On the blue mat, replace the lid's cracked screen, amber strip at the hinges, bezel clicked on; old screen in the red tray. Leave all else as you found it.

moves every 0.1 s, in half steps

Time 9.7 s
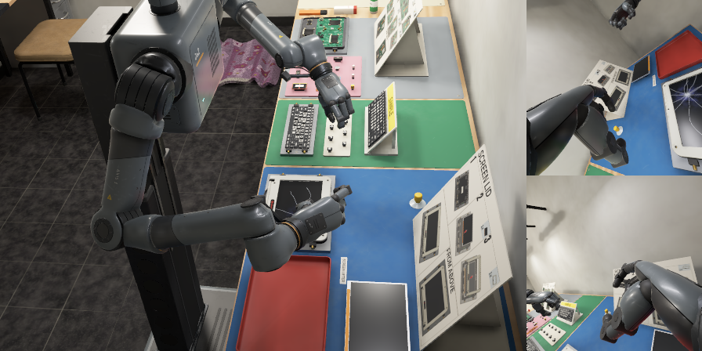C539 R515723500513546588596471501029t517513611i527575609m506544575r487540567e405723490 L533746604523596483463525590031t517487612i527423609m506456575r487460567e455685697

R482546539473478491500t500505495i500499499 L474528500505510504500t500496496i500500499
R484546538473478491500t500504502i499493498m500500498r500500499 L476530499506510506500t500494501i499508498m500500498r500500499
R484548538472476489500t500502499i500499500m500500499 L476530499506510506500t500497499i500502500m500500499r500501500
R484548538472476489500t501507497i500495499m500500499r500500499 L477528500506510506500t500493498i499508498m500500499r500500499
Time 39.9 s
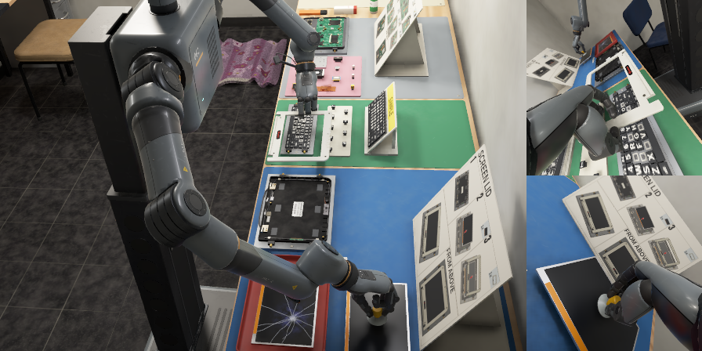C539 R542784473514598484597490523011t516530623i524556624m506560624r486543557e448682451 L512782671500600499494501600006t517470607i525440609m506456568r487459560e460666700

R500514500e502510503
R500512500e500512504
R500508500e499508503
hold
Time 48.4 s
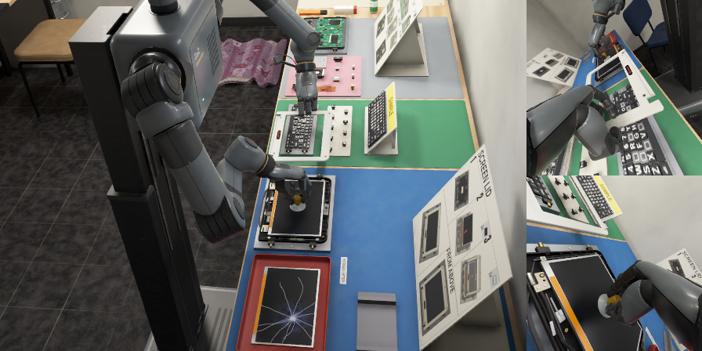C539 R501787575518596481596487527011t516531623i524558624m506561625r486543557e460721490 L512782672500600499494501600006t517470607i525440609m506456568r487459560e460666700

R499504498503500498500
R499506498
hold
hold
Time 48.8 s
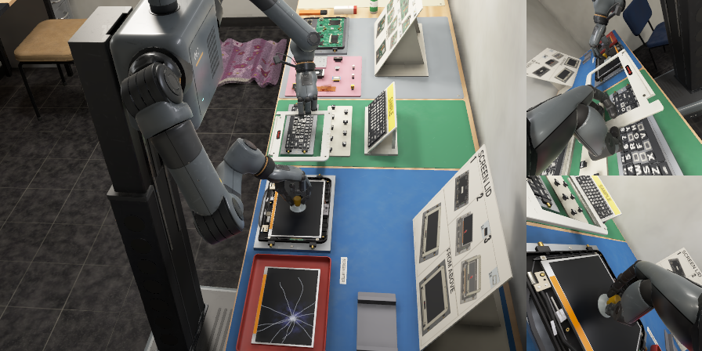C539 R501788575519597482595486526011t516531623i524558624m506561625r486543557e459721490 L512782672500600499494501600006t517470607i525440609m506456568r487459560e460666700

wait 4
R500504500
R500506500
Rt506535484i499484493m500480489
hold
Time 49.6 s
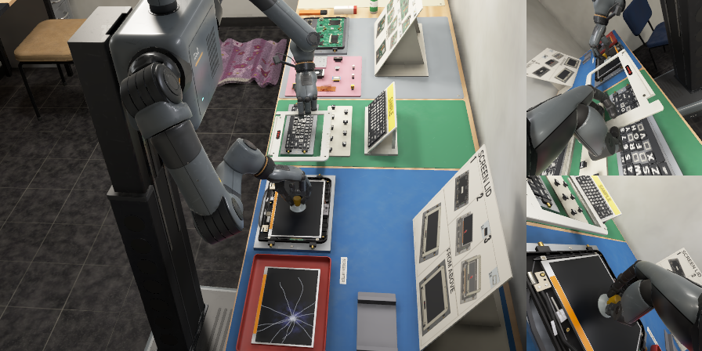C539 R501788575519596482595486526011t516531623i524558624m506561625r486543557e459721490 L512782672500600499494501600006t517470607i525440609m506456568r487459560e460666700

hold
R504504500496500517500
R508502502491500531500
R511502503488500538500
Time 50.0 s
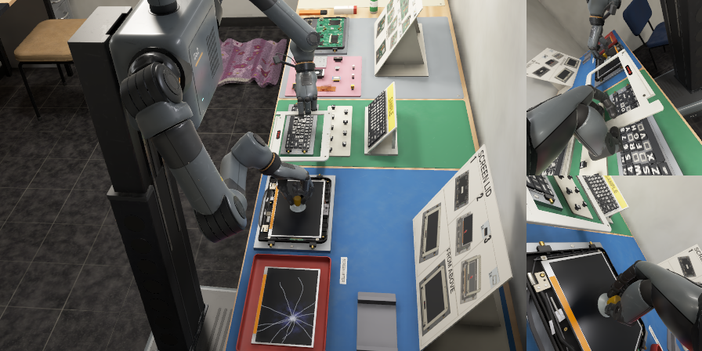C539 R502788575505597478596501527011t517531623i524557624m506560624r486543557e461721491 L512782671500600499494501600006t517470607i525440609m506456568r487459560e460666700

R511502503488500538500m500482491e529496520
R511504503490500537500e531494523
R511504503488500538500
R510506501489500540500t505538482i499487494m500485493
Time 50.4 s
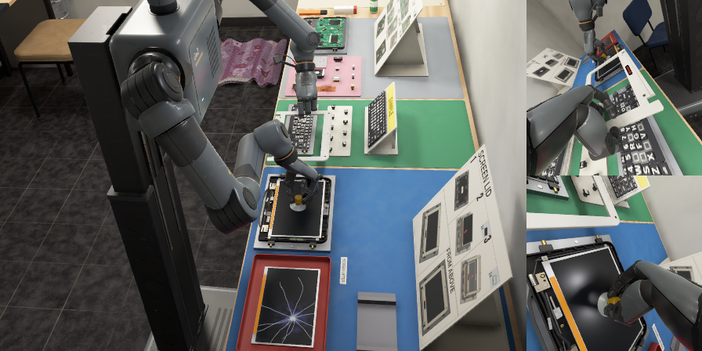C539 R503788575482594472593526526011t517529624i524556623m506558623r486543557e467720496 L512782672500600499494501600006t517470607i525440609m506456568r487459560e460666700

R508506502490500537500
R504504500493500523500t504538482i499488495m500487495
R501502497
R498496497
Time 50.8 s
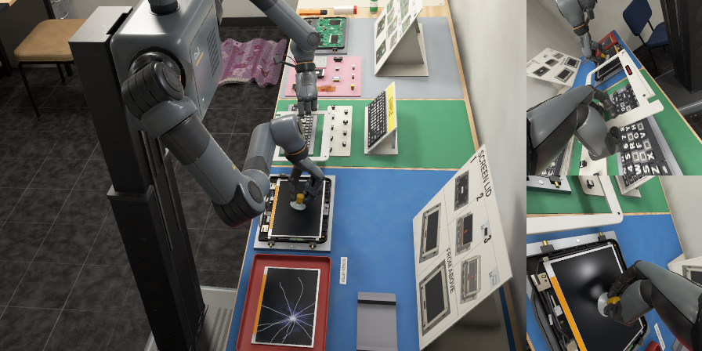C539 R504787576467589468587542524011t517529624i524556623m506558623r486543557e470719500 L512783672500600499494501600006t517470607i525440609m506456568r487459560e460666700

R496488498500500500500
R493480497503500486500i499486494m500485493
R493474497508500471500m500483491
R489476497510500466500
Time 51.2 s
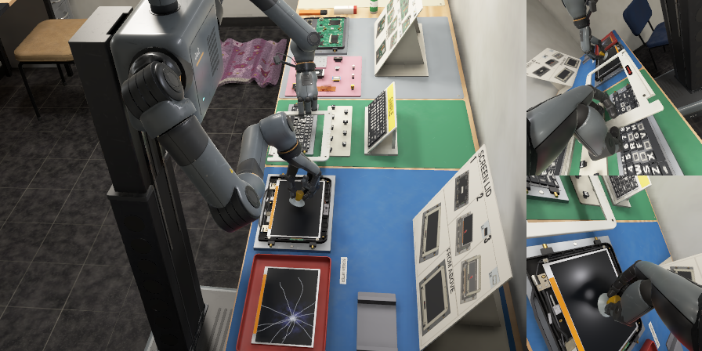C539 R503783575479593471592529526011t517531623i524557624m506560624r486543557e468719496 L512782672500600499494501600006t517470607i525440609m506456568r487459560e460666700

R489480497511500468500
R492488498506500480500e493498481
R497496499
hold
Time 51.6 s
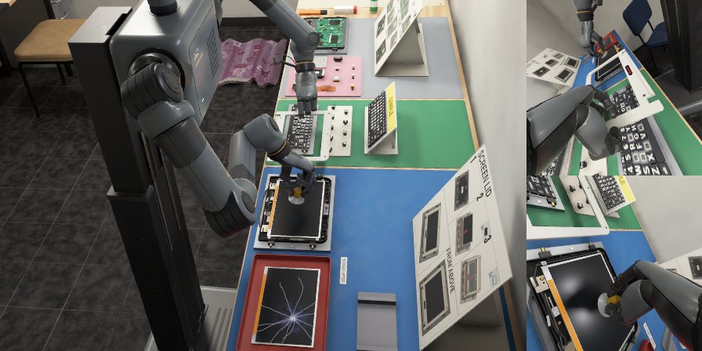C539 R502781575491596474595516527011t517531623i524557624m506560624r486543557e466719492 L512782671500600499494501600006t517470607i525440609m506456568r487459560e460666700

hold
hold
hold
hold
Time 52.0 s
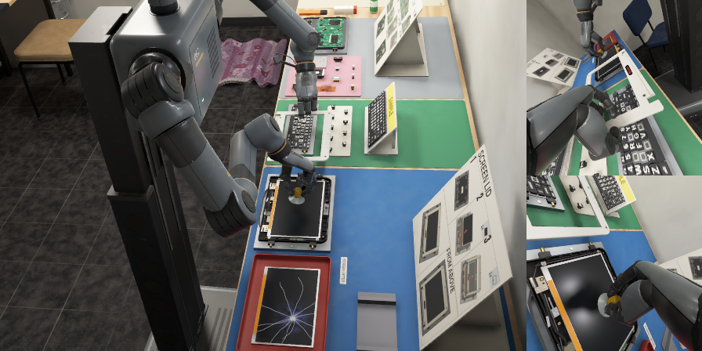C539 R502781575491596474595516526011t517531623i524557624m506560624r486543557e466719492 L512782672500600499494501600006t517470607i525440609m506456568r487459560e460666700

hold
hold
R506478499502500499500
R515458498 L500500500501500502500
R538470500502496496500
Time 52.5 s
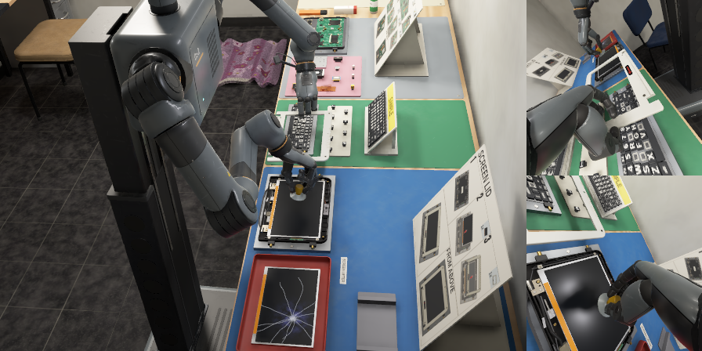C539 R504776575491596475595516527011t517531623i524557624m506560624r486543557e467718491 L512782672499600500494500600006t517470607i525440609m506456568r487459560e460666700

R561492500503494493500 L501498497501500502500
R573506500503492493500e529482501 L502500499502500503500
R575506500502492492500e530480503 L501500494
R575506500502492492500e526482505 L497502469
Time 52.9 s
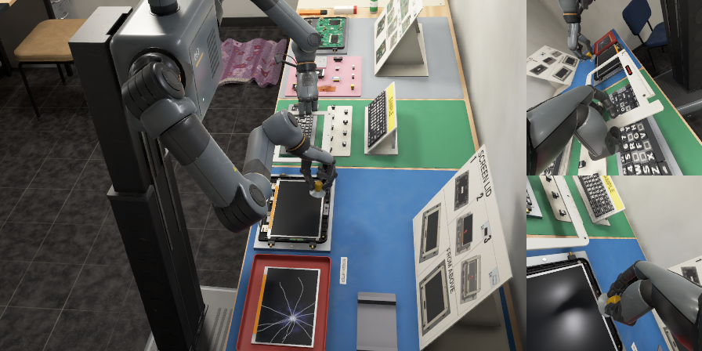C539 R517776575496597476594511531011t517531623i524557624m506560624r486543557e472715492 L512782671498600501494499600006t517470607i525440609m506456568r487459560e461666700

R575508500505492492500e522484505 L492502441
R574506499505492492500e522486505 L491502428
R573506497505492492500t503536483e521486508 L493502424
R574508499505494492500e521488511 L493504424
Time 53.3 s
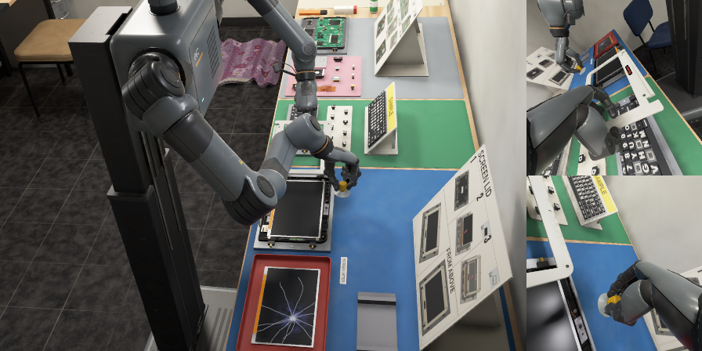C539 R535778575503598478593505538011t517531623i524557624m506560624r486543557e477711493 L510783657498600501494499600006t517470607i525440609m506456568r487459560e462666700

R575506500504494491500e520488513 L493504427
R575506500504492491500e521488515 L493504427
R575506500505492492500e520488518 L493502427
R574508499505492492500e520490521 L492502425
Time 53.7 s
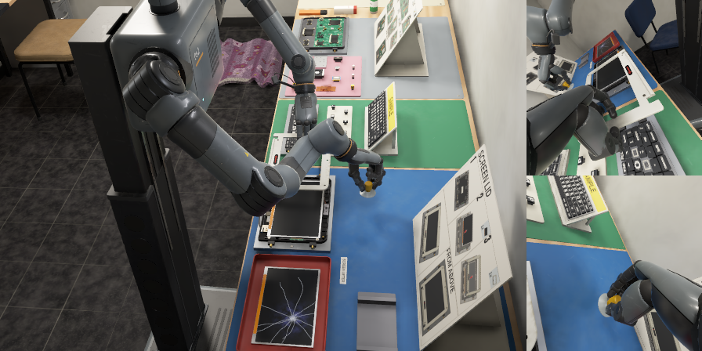C539 R552780575510598481591499542011t515531623i524557624m506561625r486543557e482709497 L509784641498600501494499600006t517470607i525440609m506456568r487459560e464670699

R574508499504492491500e519490523 L492504425
R575508500504492491500e520490528 L492504425
R575506500505492492500e520490532 L493504427
R574506499505492492500e518490536 L493504427
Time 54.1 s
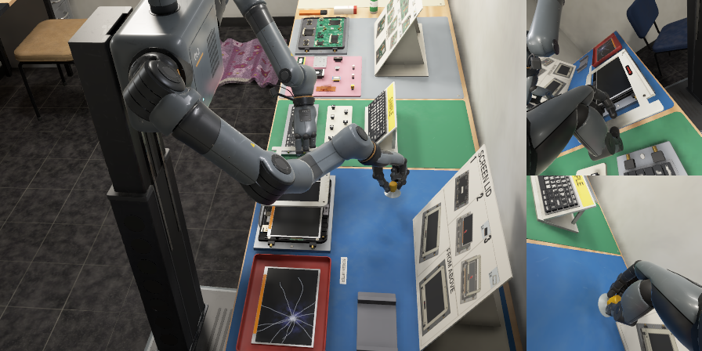C539 R569781575516597484588493548011t515532623i524557624m506561625r486543557e487706504 L507785625497600501494499600006t517470607i525440609m506456568r487459560e466677698

R570508499505494492500e516492542 L493504427
R556514499503494493500 L492502425500502500500
R538520500501496494500 L494504429
R522524501t506535484m500480490 L495510442
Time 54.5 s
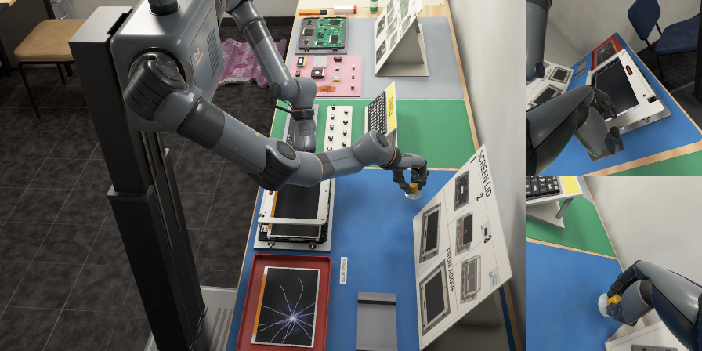C539 R581784575521597487585488551011t515532623i524557624m506561625r486543557e490705513 L506786609497600501494499600006t517470607i525440609m506456568r487459560e465690693

R512524500 L495516461
R504526500 L495524480
R502526499 L498526492
R500528500502498499500 L500516500
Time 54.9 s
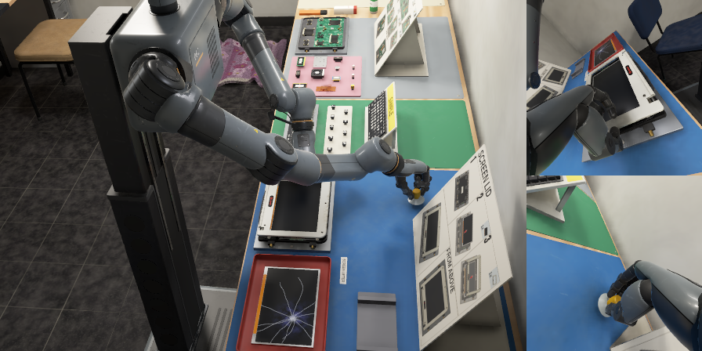C539 R583789575522597487585488551011t516531623i524557624m506561625r486543557e488707519 L505790604497600501494499600006t517470607i525440609m506456568r487459560e465697690

R500526500
R499516498
L500500500
hold
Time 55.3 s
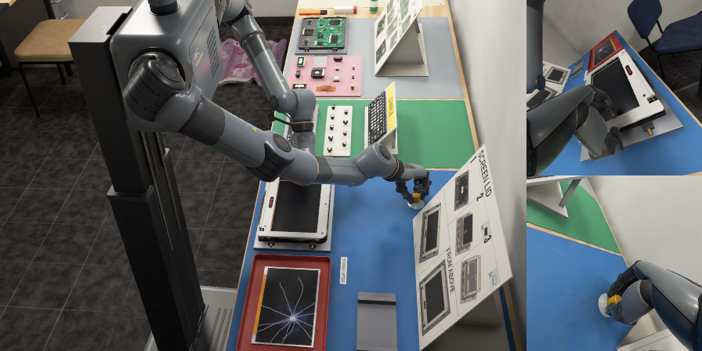C539 R583793575522597488584487552011t515532623i524557624m506561625r486543557e487708523 L505791604497600501494499600006t517470607i525440609m506456568r487459560e465697690

hold
hold
hold
hold
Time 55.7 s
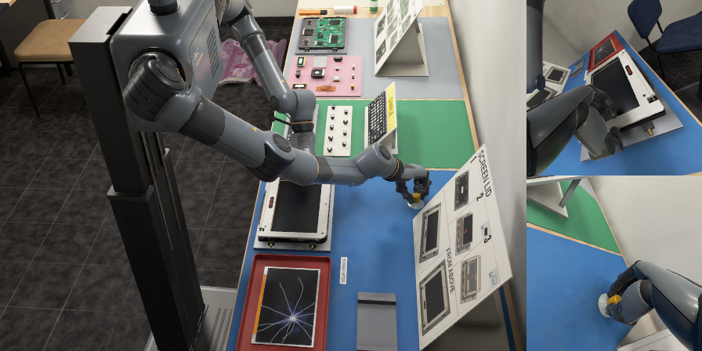C539 R583793575522597488584487552011t515532623i524557624m506561625r486543557e487708523 L505792604497600501494499600006t517470607i525440609m506456568r487459560e465697690

Rt503519494i500492497m500489496 L500504500498500501500
Rt499500500i500499500m500499500 L502506499
Rt500499500i500501500m500501500 L502508499
Rt500499500i500502500m500501500 L500506500
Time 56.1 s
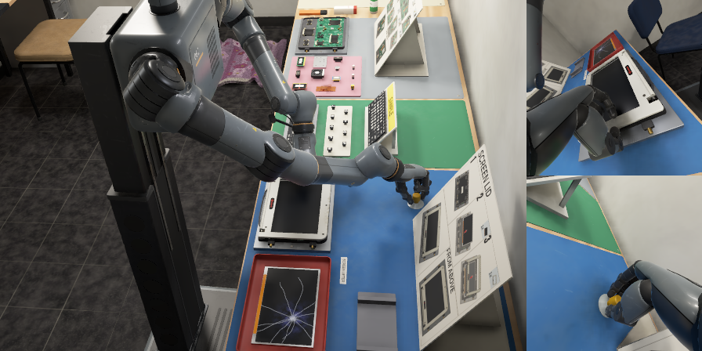C539 R583793575522597488584487552014t515530623i525559624m506563626r486543557e487708523 L505793604497600500494499600006t517470607i525440609m506456568r487459560e465697689

Rt501499499m500501499 L500506500
R499498498t501498500i500503500m500502499 L500506500
R495478503t501492500i501510500m500508499r500499504
R490454506t501487500i502517500m500514499r500498506
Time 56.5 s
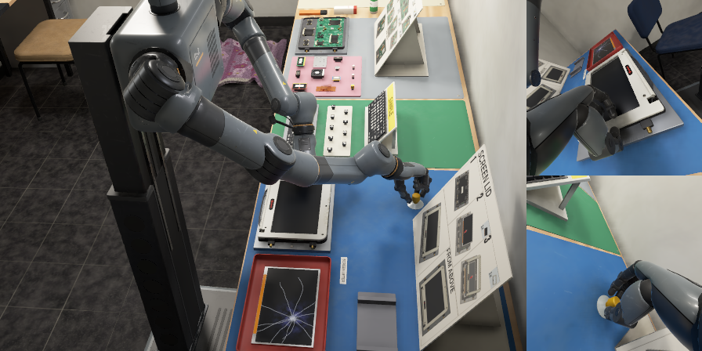C539 R582790575522597488585487552025t516525623i525566624m506569625r487542559e487708520 L505794604497600500494500600006t517470607i525440609m506456568r487459560e465698689

R487444506m500511500r500498507
R487448506t501494500i501508500r500498506e512480455
R491468505r500499504
R497490502t500500501
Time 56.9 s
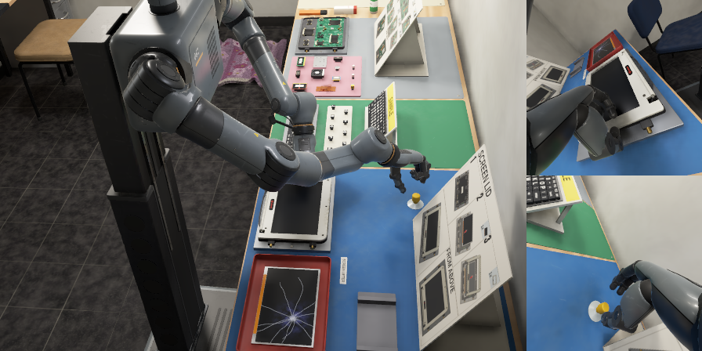C539 R580781576522597488585487552044t517516623i526577624m506577625r487540566e490705511 L505794604497600500494499600006t517470607i525440609m506456568r487459560e465698689

Rr500500501
hold
hold
R462498484500492504500t500503500i500498501m500497500 Lt501498500i500503498
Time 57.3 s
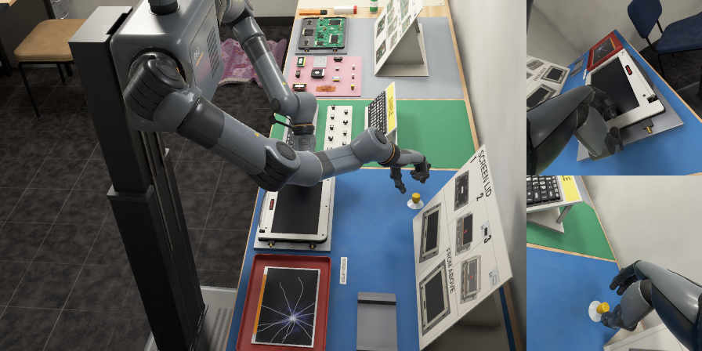C539 R580781576522597488585487552044t517516624i526577624m506577625r487540566e490705511 L505794604497600500494499600006t517470607i525440609m506456568r487459560e465698689

R422496468501482506500t500505500i500496501m500495500 Lt500499500i500501499
R405498457500478507500t500505500i500496500m500495500 Lt500501500i500499500
R404498458501478509500t500505500i499494500m500495500e474480405 Lt500502500i500499500
R405498460502478511500t500505500i499494500m500495500 Lt500503500i500498500
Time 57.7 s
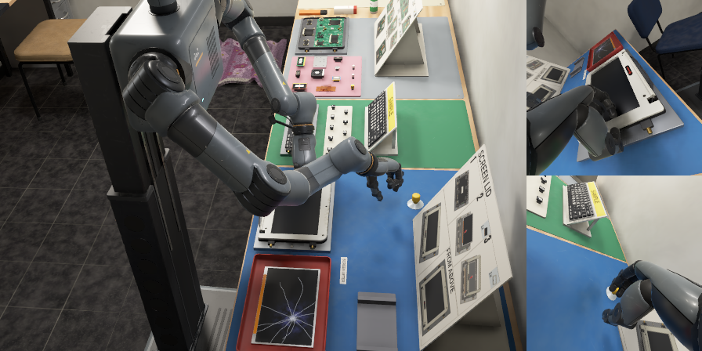C539 R562780569519598491577491564034t517521624i526572625m506572625r487540566e484703491 L505794604497600500494499600008t517471608i525439609m506456568r487459560e465698689

R406498462502478511500t500505500m500495500 Lt500503500i500497500
R406498462502478511500t500505500i499494500m500495500 Lt500505500i500493500m500500501r500500501
R406498462501476509500t500505500i499494500m500495500 Lt500503500m500500504r500501503
R405498460501476509500t500505500i499494500m500495500 L499494498m500500505r500501505
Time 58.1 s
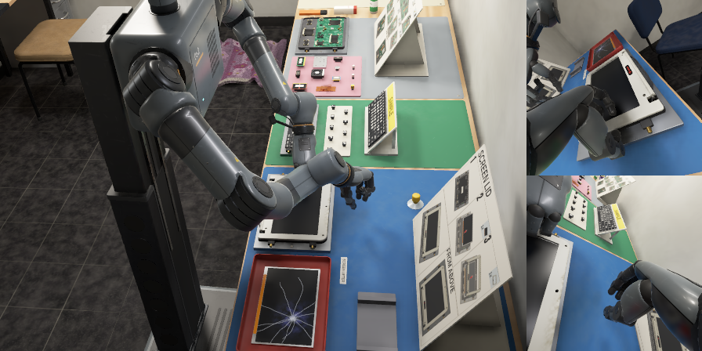C539 R539780560514599496564495577020t517528624i525564625m506565625r487540566e477698475 L505794604497600500494500600016t517476607i526432609m506456570r487459562e465698689

R405498460502478511500t500505500i499494500m500495500e474456443 L499486498m500500505
R406498462502478511500t500505500i499494500m500495500 L500484500r500500503
R408498461502478511500t500505500i499493500m500495500 L501484502m500500502
R408496461502478511500t500506500i499493500m500495500 L502484503498498497500r500500501
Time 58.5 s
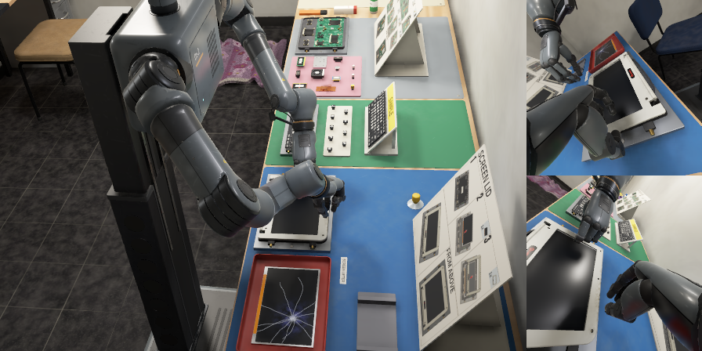C539 R519779552508600499551497586007t517534624i524557625m506559625r487540566e470689463 L505790604497600500494500600016t517476607i526431609m506456574r487459566e465696690

R406496462501478509500t500506500i499494500m500495500 L502486503499498494500m500500501
R406496462501476509500t500506500i500496499m500495500 L503490501
R410500464501478509500t500506500m500495500
R434510473501484509500t501510497i500494498m500496498r500500499
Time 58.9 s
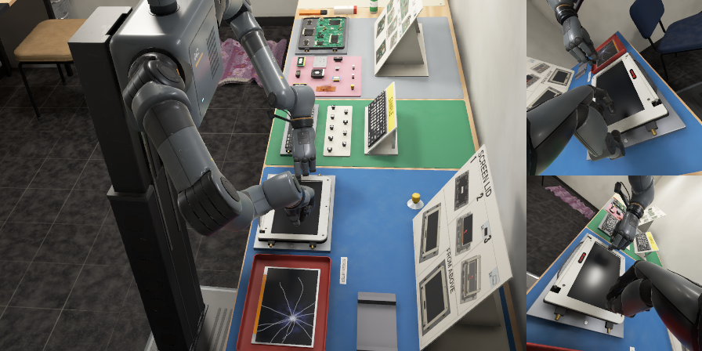C539 R501779545503600500538499593000t517539624i524552625m506553625r487540566e463680455 L506789604500600500493500600016t517476607i526431609m506456575r487460566e464695691

R459522483501490506500t503522490i499488495m500490494r500500497
R480534491499494503500t502519492i499489496m500492496
R491538496t502517493r500500497
R498524501t501507497i500495498m500498500r500500497
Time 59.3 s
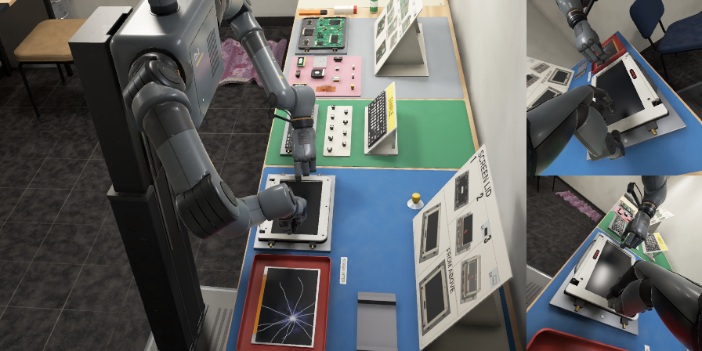C539 R495786543500600500533500594000t516543623i524552625m506550623r487540563e461682455 L506789604500600500493500600016t517476607i526431609m506456575r487460566e464695691

Rt501500499i500498499m500502500r500500497
Rm500502500r500500497
Rt500501499i500499499r500501498
Lt501497500i500503500
R500502500r500501501 L500502500t500495500i499505500
